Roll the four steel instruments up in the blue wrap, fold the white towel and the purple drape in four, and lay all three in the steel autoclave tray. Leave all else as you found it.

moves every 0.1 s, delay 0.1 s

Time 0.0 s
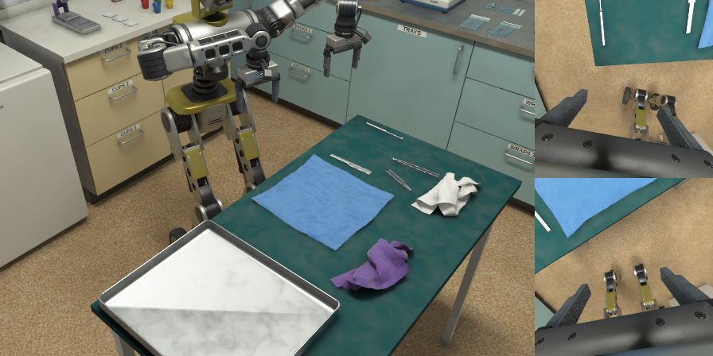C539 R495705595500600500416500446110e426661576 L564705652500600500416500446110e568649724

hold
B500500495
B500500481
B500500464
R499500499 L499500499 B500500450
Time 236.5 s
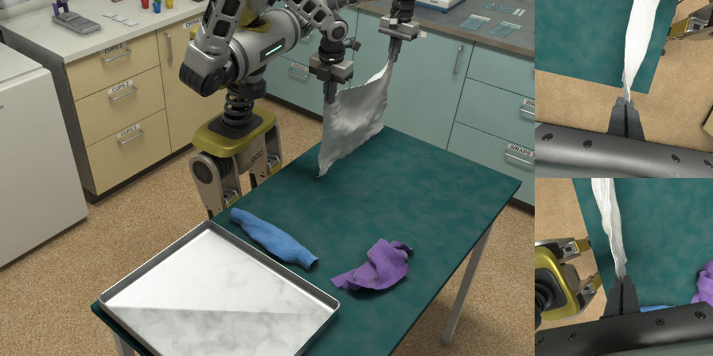C539 R545688566504600506578500438002e491588543 L601688632495600494424500565002e572654697

R509522491500496500500 L510521492
R512520490500497500500 L512520490
R513519490500498499500 L512520490
R512519490500497499500 L512519490e510495492
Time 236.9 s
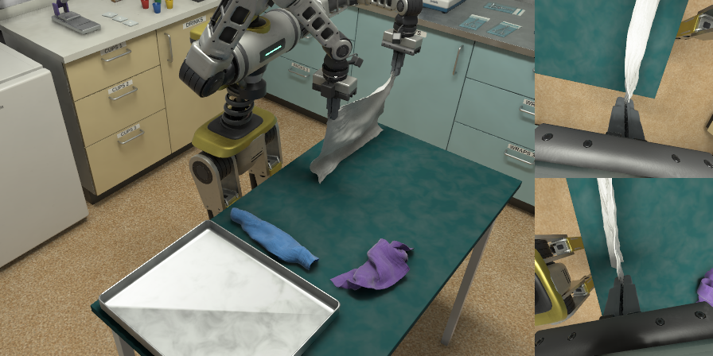C539 R549697562504600506581500442002e500593540 L605698628495600494424500565002e575651694

R512519489 L513518489e511497490
R513519489499498500500 L513519489
R513519489499498500500 L513519489
R513519489500498500500e516516489 L513519490
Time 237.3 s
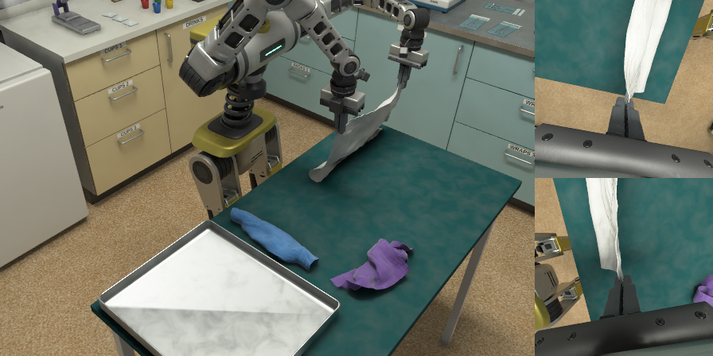C539 R554705558504600506583500444002e506597539 L610705623495600494424500565002e579649691

R513519489500498499500e516518484 L513518489
R513518489500498499500e515518483 L514518488e512499485
R514518489500498500500e514519484 L514518488
R515518488500498500500e513520487 L514518488
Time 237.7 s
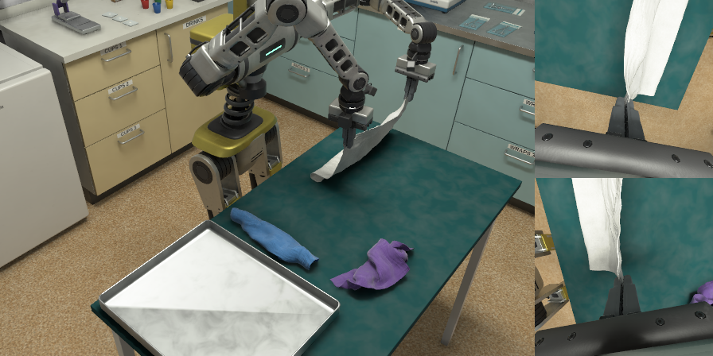C539 R560714552504600506585499447002e514607531 L617715618495600494424500565002e586648682

R515518487499497499500e512520487 L515517488
R515517487499497499500e511522484 L516517488
R515517488500498500500e510523483 L516518487
R516518488500498500500e509524484 L515518487
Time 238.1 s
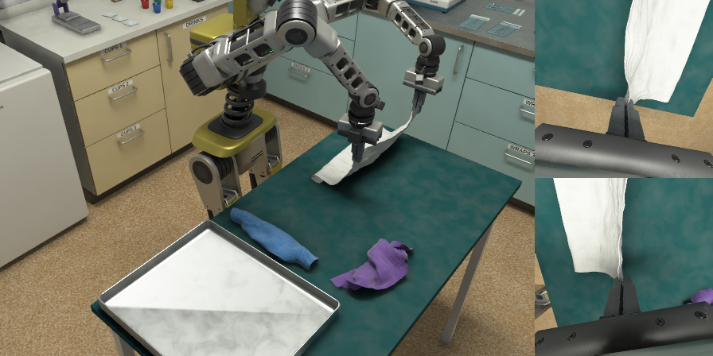C539 R567723547504600505587499451002e519617524 L623723612495600494424500565002e591648674

R516518487500498499500e508526484 L515517487
R515518487500498499500e507526485 L515517487
R516517487500497500500e506527486 L516516486
R517515486e505528486 L517516486
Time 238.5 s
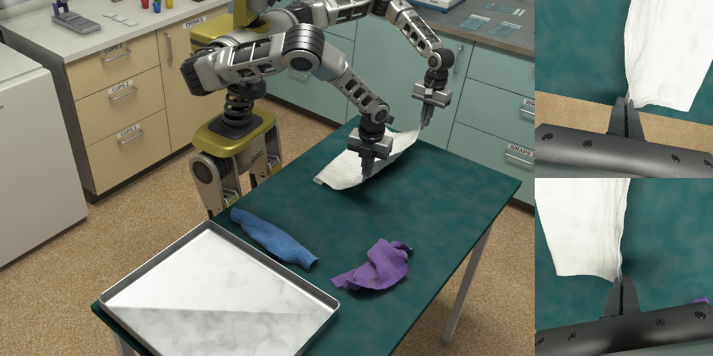C539 R574731541505600506589499454002e523629517 L630730606495600494424500565002e595650664

R518514486499498500500e503528487 L518514486
R519513485499498499500e503529489 L519512485
R520511484500497499500e502530490 L520511483
R520510483e501531491 L520510483
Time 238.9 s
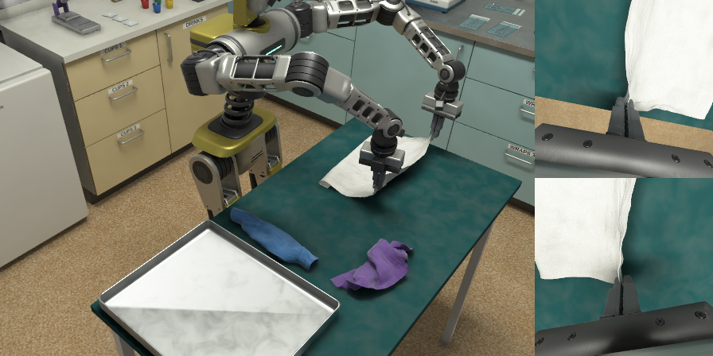C539 R581736535504600505590498456002e524639513 L637736600495600494424500565002e598653655

R520510483500498500500e502533495 L520510483
R521511483500497500500e502534500 L520510483
R521511483 L521510483
R519510484499498499500 L520509485
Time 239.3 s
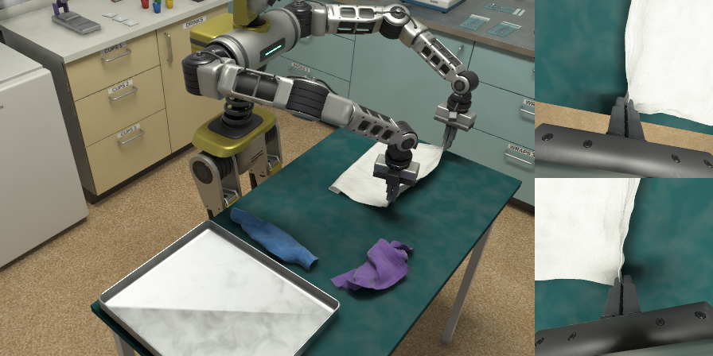C539 R591742526504600506592499460002e526657512 L647741592495600494424500565002e600661637

R512505491 L512506491
R504501498
hold
R500500500
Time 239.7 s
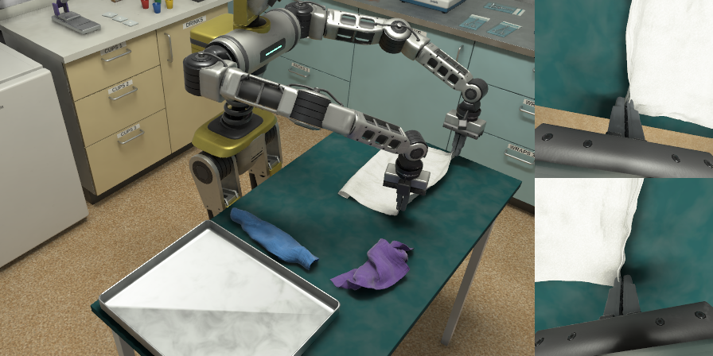C539 R595743523505600505592498462002e527660514 L651743588495600494424500565002e599664631

hold
hold
hold
R495488504500501500500 L495488504
R490476508 L490476509501499500500
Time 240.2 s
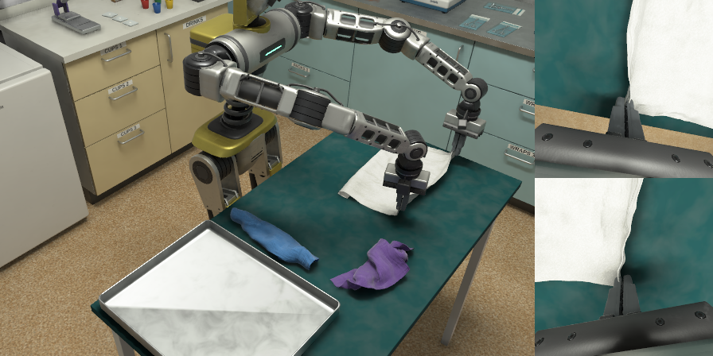C539 R595743523505600505592498461002e527660514 L651743588495600494424500565002e599664631

R487471509500502500500 L488472511
R487473510 L488473510
R489473510501502501500 L488473510e498479523
R489473510501502501500 L488473511e496479523
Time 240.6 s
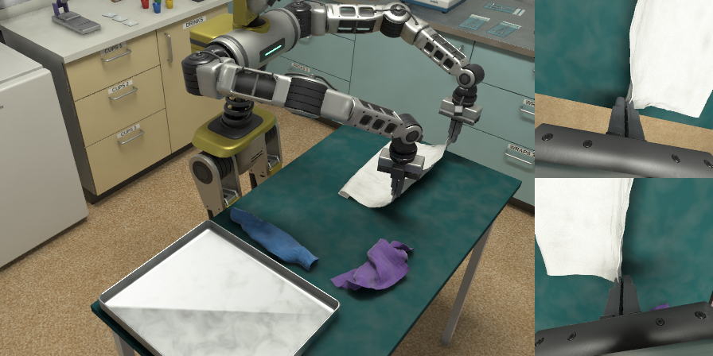C539 R590731527505600505591498459002e523645508 L646731593496600495424500565002e599652646

R487473510500502500500 L488473511e496483521
R486474510500502500500 L487475511e495484520
R486476511500502501500 L486476511e494487521
R486478512500502501500 L485477512
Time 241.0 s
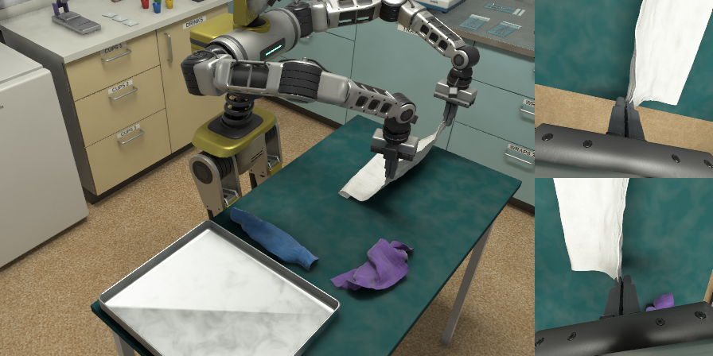C539 R584719532505600505589498455002e518635506 L640719598496600495424500565002e597645656

R485478513500502500500 L485478513
R484478513501502500500 L484479513
R484479513501502500500 L484479513
R484480513500502501500 L484479513
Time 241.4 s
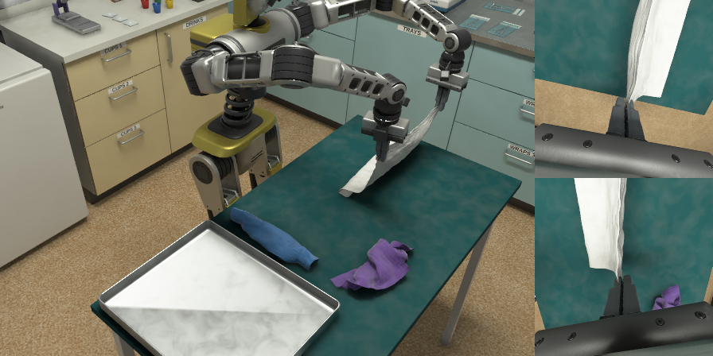C539 R578710537505600506588498453002e515628506 L634710603496600495424500565002e595642663

R484479513500502501500 L484479513
R483479514500503500500 L483480514
R482480514500503500500 L482480514
R482479515500503501500 L482480514e489497518
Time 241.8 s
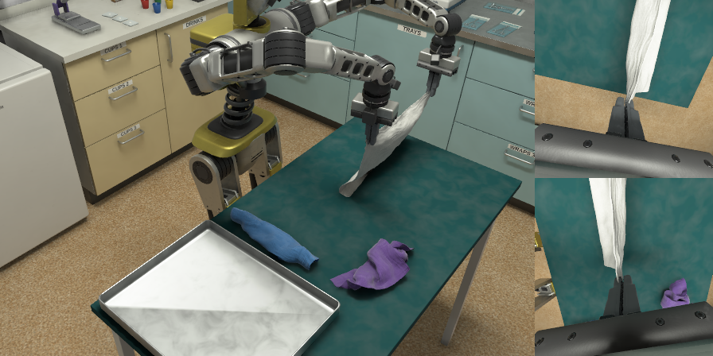C539 R571701543505600505586498450002e510620506 L627701609496600495424500565002e590641673

R482479515501504501500 L482480515
R482480515501504500500 L481480515
R482482515500504500500 L481481515
R482484514500503501500 L482483514
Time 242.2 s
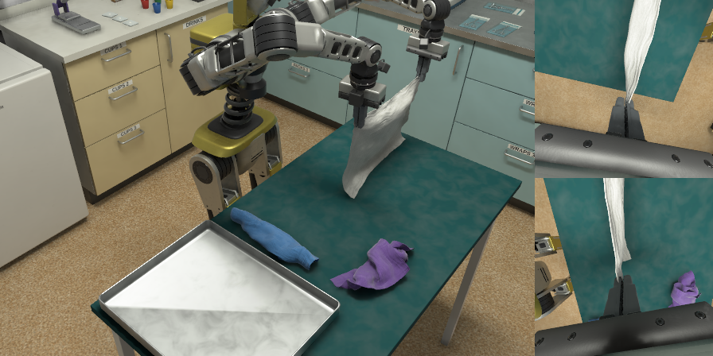C539 R562691551505600506583499444002e504610508 L618691617496600495424500565002e584642683

R483487514500502501500 L484487514
R484490513500502500500e491486508 L484491513
R485493513500502500500e490483512 L484494513
R485495513501502501500e490482515 L485495513
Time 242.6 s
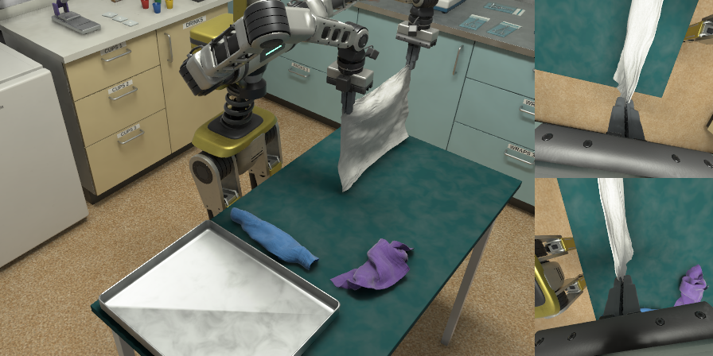C539 R554685557505600505581499441002e500604511 L610685623496600495424500565002e579645689

R485496512501502501500e490483516 L485496512
R485496512e489483517 L485496512
R485496512500502500500e489484518 L485496512
R486496512e489486516 L486496511
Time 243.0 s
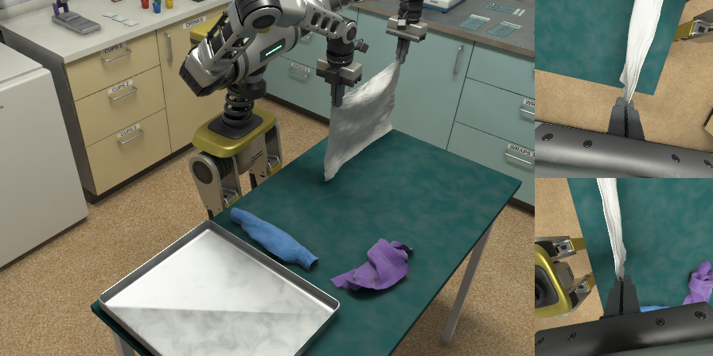C539 R548684563504600506579500439002e495596519 L604684629496600495424500565002e575650694

R491498507e494492510 L492498507
hold
hold
L500500499
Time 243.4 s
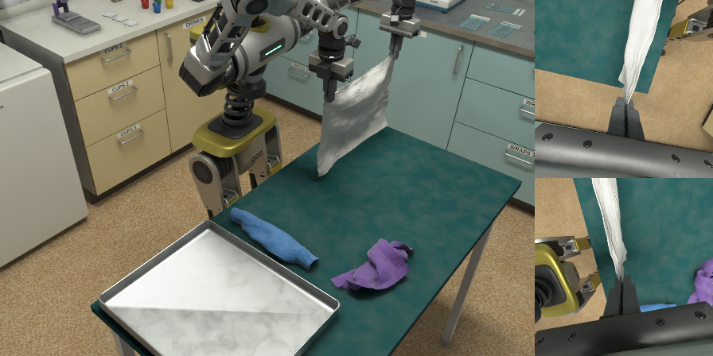C539 R545683565505600506579500438002e493594521 L601683631496600495424500565002e574651696

hold
hold
L500500500
hold
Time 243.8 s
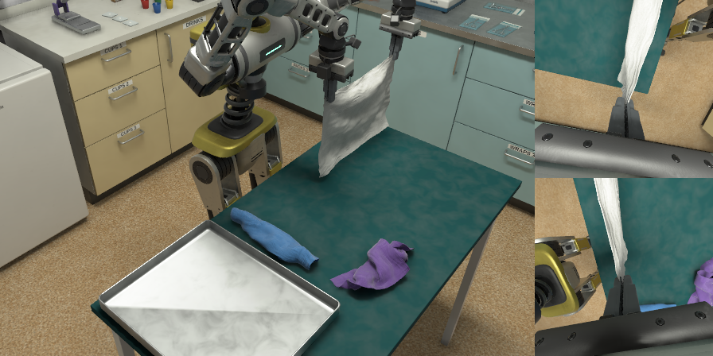C539 R545683565505600506579500438002e493594521 L601683631496600495424500565002e574651696

hold
hold
hold
hold
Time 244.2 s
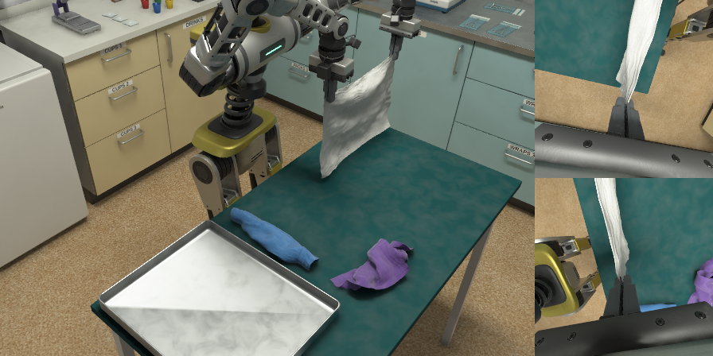C539 R545683565505600506579500438002e493594521 L601683631496600495424500565002e574651696

hold
hold
hold
hold
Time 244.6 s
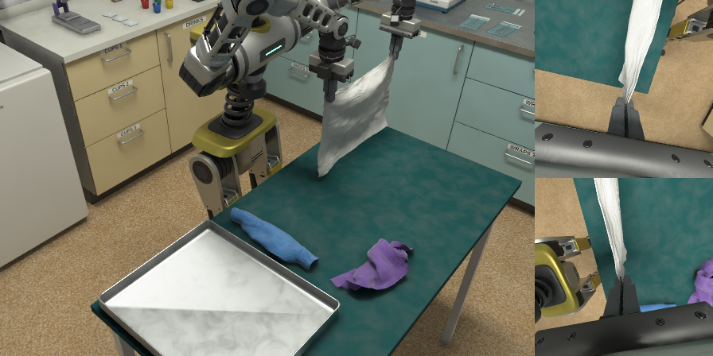C539 R545683565505600506579500438002e493594521 L601683631496600495424500565002e574651696

hold
hold
hold
hold
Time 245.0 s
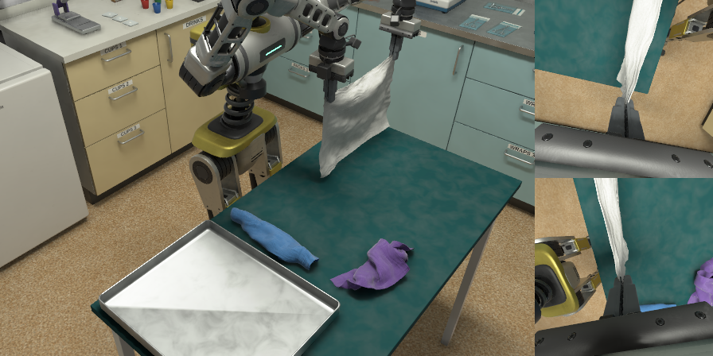C539 R545683565505600506579500438002e493594521 L601683631496600495424500565002e574651696

hold
hold
hold
hold
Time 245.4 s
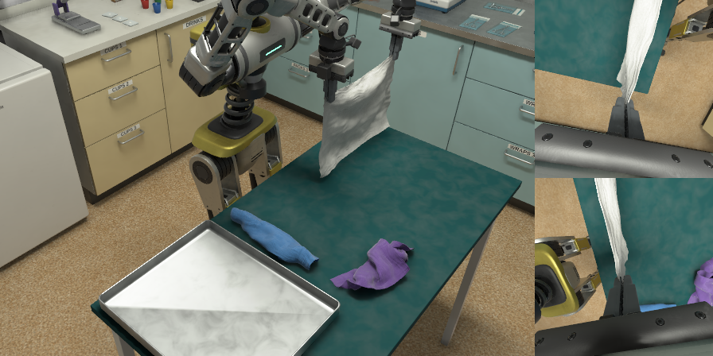C539 R545683565505600506579500438002e493594521 L601683631496600495424500565002e574651696

hold
hold
hold
R513499490 L513499490
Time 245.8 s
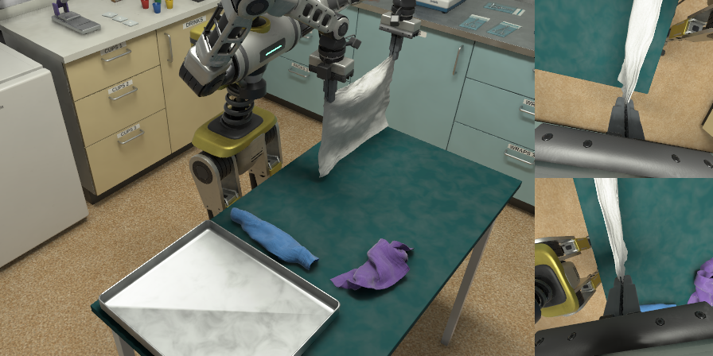C539 R545683565505600506579500438002e493594521 L601683631496600495424500565002e574651696

R525499480500499500500 L525499480
R530500475500498500500 L530500475
R530499476 L530500476e517478477
R528499477499498499500 L528499477
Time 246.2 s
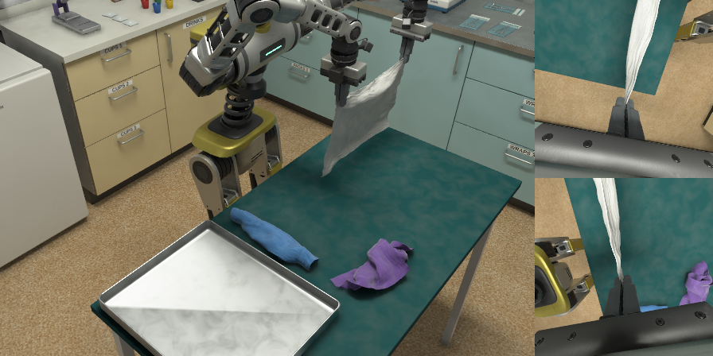C539 R555683556504600506580500440002e498599517 L611683622495600495424499565002e582642686

R528499477 L529498477
R529499476499498500500 L529499477
R529499476500498500500 L529499476
R529499477500498499500 L529499476
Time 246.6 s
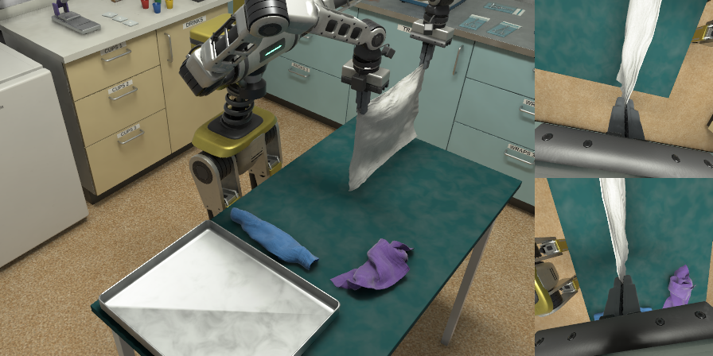C539 R568682546504600505582500442002e504605514 L624682612495600495424499565002e589636673

R529499477 L529499477e512489467
R528500478499498500500 L528499478
R526501479499498500500 L526500479
R524502480500498499500 L524502480
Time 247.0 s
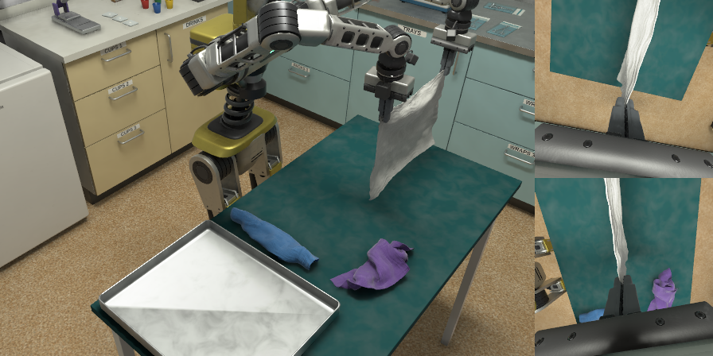C539 R580682536504600505583499445002e511612514 L636682601495600495424500565002e594633658

R522503482500497499500 L522503482
R518504485500497500500 L518504486
R513505490499497500500 L513505490
R506507495 L506507495
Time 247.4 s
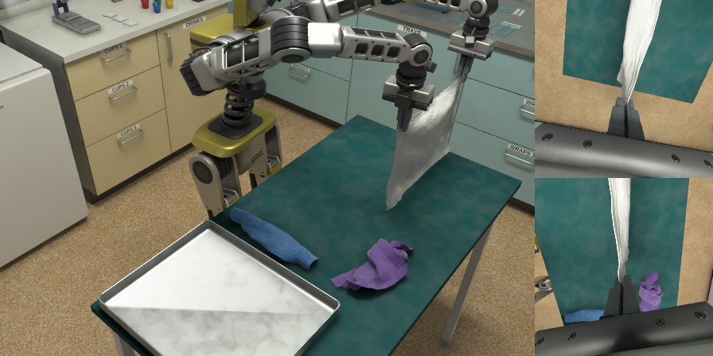C539 R589683528504600506586499448002e516619514 L645683594495600495424500565002e596634646

R500508500500498499500 L500508500
R495509504 L495509504
R492509507500498500500 L492510507e498499513
R491510508 L491510508
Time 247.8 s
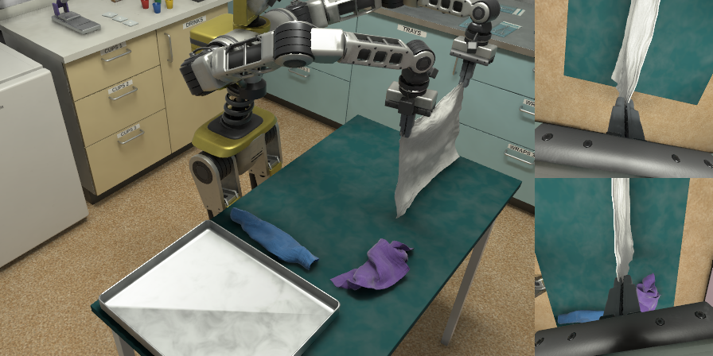C539 R588687528505600505587498451002e516619513 L644687594496600495424500565002e596635649

R490510508500498500500 L490509508
R490510508500497500500 L489510509
R489510509500496500500 L489510510
R487510511500496500500 L488510510
